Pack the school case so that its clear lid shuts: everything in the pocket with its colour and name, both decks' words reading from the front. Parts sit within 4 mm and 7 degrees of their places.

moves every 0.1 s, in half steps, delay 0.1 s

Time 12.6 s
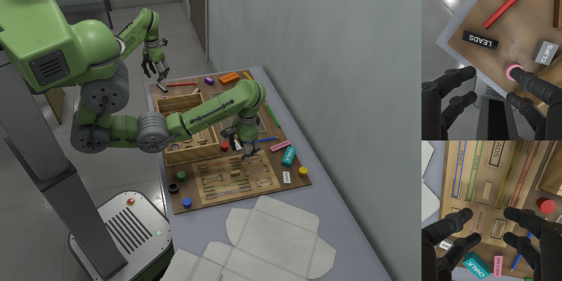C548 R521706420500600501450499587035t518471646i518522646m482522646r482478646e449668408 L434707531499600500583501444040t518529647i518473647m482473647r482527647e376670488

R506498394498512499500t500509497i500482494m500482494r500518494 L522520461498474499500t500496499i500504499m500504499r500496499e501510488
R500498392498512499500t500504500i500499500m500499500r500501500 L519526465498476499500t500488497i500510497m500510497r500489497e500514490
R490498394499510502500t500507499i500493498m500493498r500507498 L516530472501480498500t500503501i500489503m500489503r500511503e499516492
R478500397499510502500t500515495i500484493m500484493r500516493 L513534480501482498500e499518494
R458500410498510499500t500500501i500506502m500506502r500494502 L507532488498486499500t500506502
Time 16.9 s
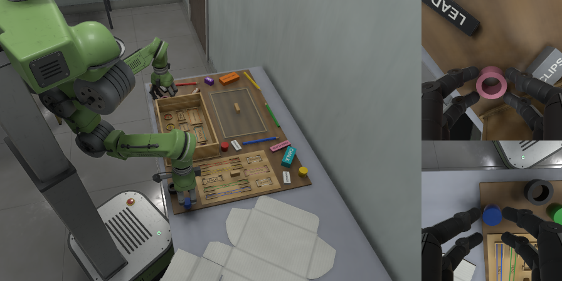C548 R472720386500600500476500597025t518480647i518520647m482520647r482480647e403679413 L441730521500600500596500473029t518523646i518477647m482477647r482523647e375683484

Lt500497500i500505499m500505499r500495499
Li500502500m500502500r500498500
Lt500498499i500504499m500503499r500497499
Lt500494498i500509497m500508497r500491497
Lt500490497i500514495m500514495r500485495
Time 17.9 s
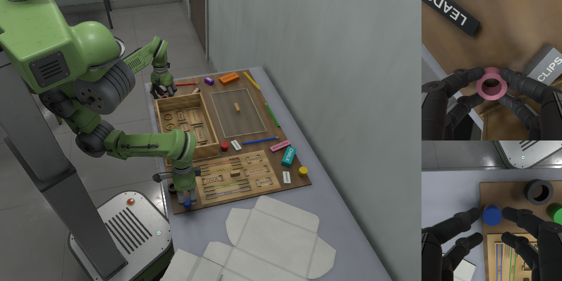C548 R472720386500600500476500597025t518480647i518520647m482520647r482480647e403679413 L441729521500600500596500472017t519517646i518483646m482484645r482516646e375683484

L504418485t500498499i500505498m500504499r500496498
Re500502500 L513410470t500499499i500503499m500503499r500497499e510438497
L523418450i500502499m500502499r500498499
L532440429t499497499i500505499m500505499r500494499
L539468412t499493498i500510497m500509497r500490497
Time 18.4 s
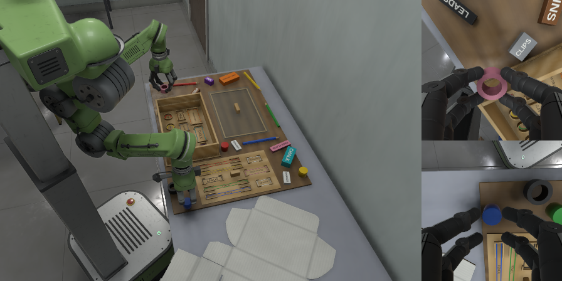C548 R472720386500600500476500597025t518480647i518520647m482520647r482480647e403679413 L444708514501600500596500473019t519518646i518483646m482483646r482517646e377670484

L544486403t500491497i500513495m500512495r500487495
L545498401500502500500i500512496m500511496
L545504401t500495498i500509497m500509497r500491497
L545510401t499496499i500507498m500507498r500493498e533506477
L545516401t499497499i500506498m500505498r500494498e534502475
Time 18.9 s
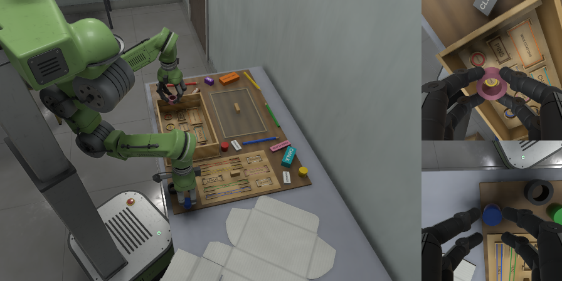C548 R472720386500600500476500597025t518480647i518520647m482520647r482480647e403679413 L457705486500600501596501472017t519517646i518483646m482484646r482516646e386668477

L541528406i500505498m500505499r500495498e531502476
L538542413t500498499i500504498m500503499r500496498e529512475
L530556430i500503499r500496499
L520564455i500504499
L510560477t500495499i500508498m500507498r500492498
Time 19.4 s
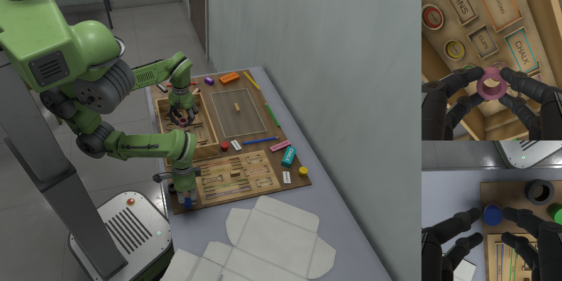C548 R472720386500600500476500597025t518480647i518520647m482520647r482480647e403679413 L467716464499600501596501472019t519517646i518483646m482483646r482517646e394673471

L503544492t500494498i500510497m500509497r500490497
L500524500
L497510500498500499500t500496499i500507498m500507498r500493498
Lt500498499i500504498m500504498r500495498
Lt499499500i500503499m500502499r500497499
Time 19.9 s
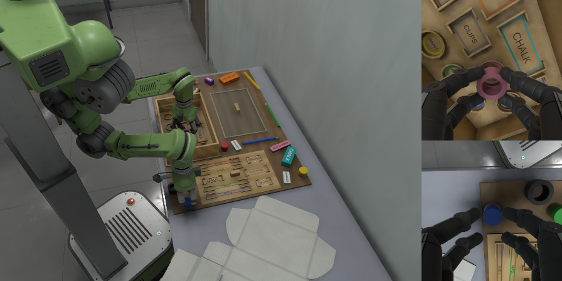C548 R472720386500600500476500597025t518480647i518520647m482520647r482480647e403679413 L468724462500600500596500472018t519517646i518483646m482484646r482517646e393676471

Lt499499500i500502499m500501500r500498499
R499506502 L499504502m500502499r500497498
R500520503 L499510504500500497500t500497499i500504499m500504499r500496498
R502530501501500498500 L499514504t500498499i500504499m500504499
R500534500 L499518502t500497499
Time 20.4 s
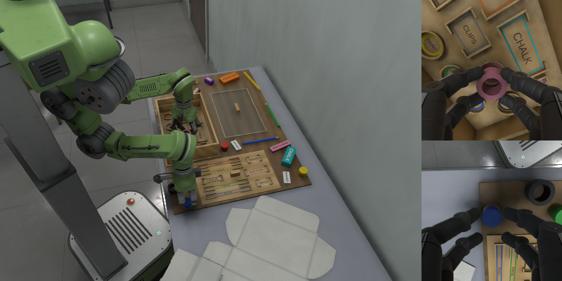C548 R472723386500600500476500597025t518480647i518520647m482520647r482480647e403682413 L468725462501600500596499472019t518517646i518483646m482483646r482517646e393677471

R497530500 L500516500i500506498m500505498r500494498
R497522500 L498512499t500496498i500507498m500506498r500493498
R497512500 L497506500
R498504499 L497502500
Lt500495498i500509497m500508497r500491497
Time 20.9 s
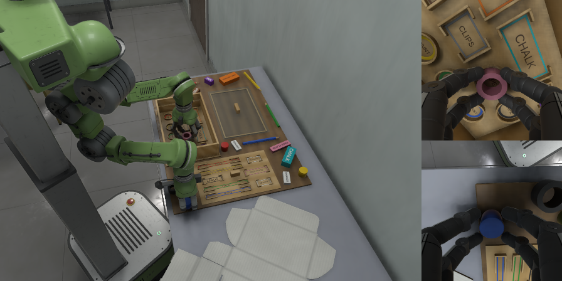C548 R472729386500600500476500597025t518480647i518520647m482520647r482480647e402685413 L469729462501600500596499472018t519517646i518483646m482483646r482517646e392679471

Lt500493497i500512495m500511496r500488496
Lt499492497m500512496
Li500512495
Lr500488496
R496498502
hold
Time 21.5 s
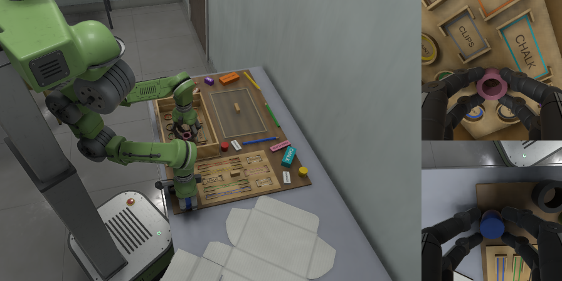C548 R472729386500600500476500597025t518480647i518520647m482520647r482480647e402685413 L469729462501600500596499472017t518517645i518484645m482484645r482516646e392679471

R497498500
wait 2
Rt500503500i500497500m500497500r500503500 Lt500494498i500509497m500509497r500491497
Rt500505500i500495500m500495500r500505500 Lt500498499i500503499m500503499r500497499
Rt500505500i500495500m500495500r500505500 Lt500501500i500499500m500499500r500501500
Ri500498500m500497500r500502500 Lt500501500i500499500m500499500r500501500
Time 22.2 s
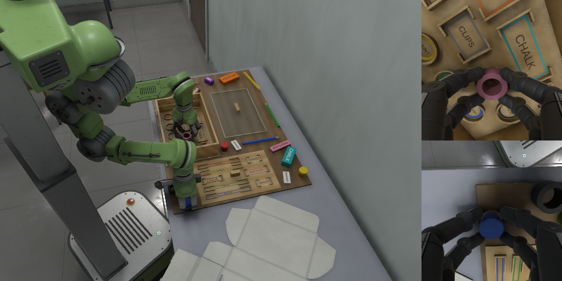C548 R472729386500600500476500597016t518484647i518516647m482516647r482484647e402685413 L469729462501600500596499472019t519518645i518483646m482483646r482517646e392679471

Rt500504499i500494498m500494498r500506498 Lt500502500i500498500m500498500r500502500
Rt500502500i500498500m500498500r500502500 Lt500502500i500498500m500498500r500502500
Rt500503499i500496499m500496499r500504499 Lt500506500i500494500m500493500r500507500
Rt500505498i500493497m500493497r500507497 Lt500509500i500491500m500491500r500510500
Rt500507497i500490496m500489496r500511496 Lt500506501i500493501m500493501r500507501
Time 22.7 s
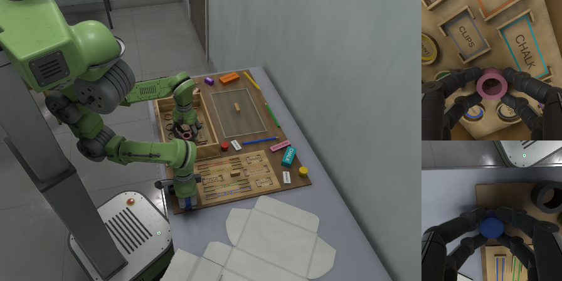C548 R472729386500600500476500597009t518487646i518512646m482512646r482488646e402685413 L469729462501600500596499472031t519524646i518477646m482477646r482524646e392679471

hold
R497496500t500506498i500491497 L497496500t500501501
R498486499t500506498 L497486500m500499500
R501474498r500509496 L498472503500498500500
R512452497t500505498i500493497r500508497 L502452514500492500500
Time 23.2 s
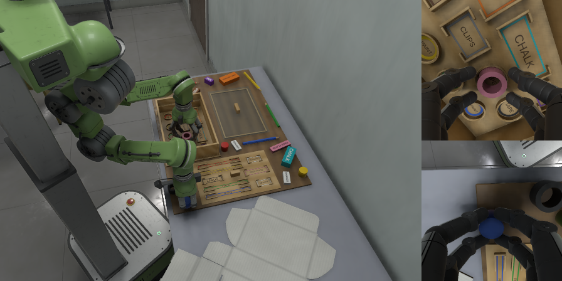C548 R472726386501600500476500597005t519489645i518510645m482510645r482489645e403683413 L468726463501600500596499472038t519527647i518473647m482473647r482527647e393678471

R526436495t500504499i500494498m500494498r500507498 L507436530500486497500
R552434487t500503499i500496498m500496498r500505498 L514436558500480497500
R577442481t499502499i500497499m500497499r500504498 L518446582500474497500
R595456477t499501500i500498500m500498500r500503499 L523460598500470497500
R603466478t499500500i500499500m500499500r500501500 L526472605500466497500
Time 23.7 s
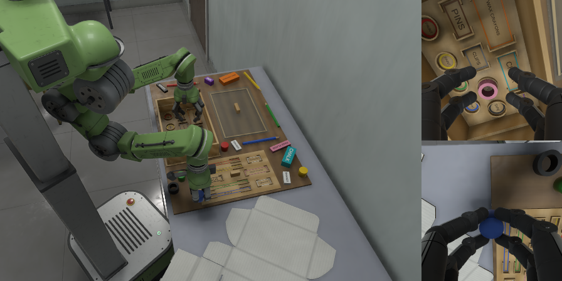C548 R489711382500600501476499597006t519489646i518511646m482511646r482489646e421675406 L473712480504600500600496492039t519527647i518473647m482473647r482527647e397671477

R605474482 L526482608501462496500
R604480489i500500499m500499500r500501500 L523488608501460496500
R598486509t500499500i500501500m500500499r500500499 L523492608502460494500
R589488535m500501500 L523494608504460495500
R564492568r500499500e550490508 L524498611504458495500
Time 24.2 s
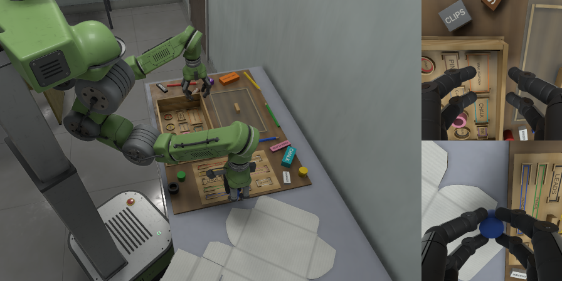C548 R516707383499600501476499597009t518488646i518512646m482512646r482488646e446671399 L480709509507600502596493529039t519527647i518473647m482473647r482527647e405668488

R539494595t500502499i500497499m500497499r500503499e524492518 L525502609504458495500e518494526
R516496608t500506497i500492497m500492497r500508497 L523506608504460495500
R502496610t500507497i500490496m500490496r500511496 L523508608504462495500
R493498608 L523512608504466495500
R488500609e496496525 L522522603504470495500
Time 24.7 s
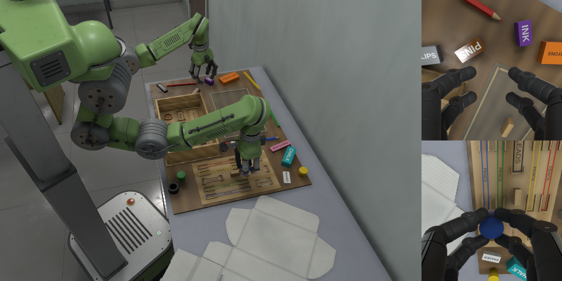C548 R521706408500600500476500597005t519489645i518511645m482510645r482489645e449670404 L487710536508599506581490558039t519527647i518473647m482473647r482527647e412665499

R480500608r500508497 L521534589504474495500
R473498608 L517542571504480495500
R466498605i500492497m500492497r500507497 L509538542502488497500
R461498601e495498524 L503528515502492497500
R453498598502500501500 L499516502
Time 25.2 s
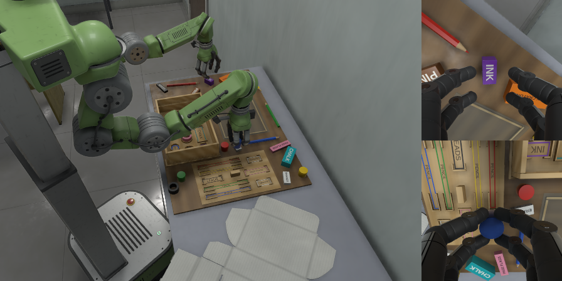C548 R515706437501600500476501597005t519489645i518511645m482510645r482489645e447671411 L492720555508599509568488572039t519527647i518473647m482473647r482527647e419660510

R447498596t499504499i500493498m500493498r500507498
R440500592
R432500586r500506498e484502518
R420500572t500503499i500496498m500496498r500505498e474502511
R408502558t500501500i500498499m500498499r500503499e469508501
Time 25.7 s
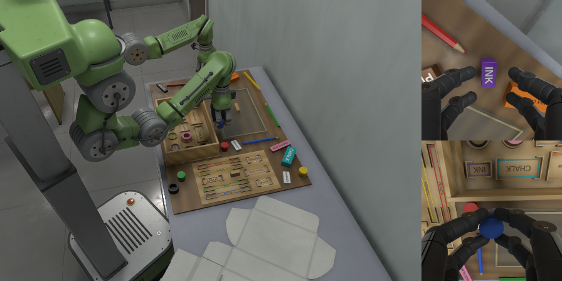C548 R500706462500600499476501597006t518489646i518511646m482510646r482489646e444671416 L492721555509599510567486573039t519527647i518473647m482473647r482527647e419660510

R400504539i500499499m500499499r500501499e461512488
R397506517t499500500i501500500m500500499r501500500e455510473
R398512482
R406516451t500499500i500501500m501500500r500499500
R416524431
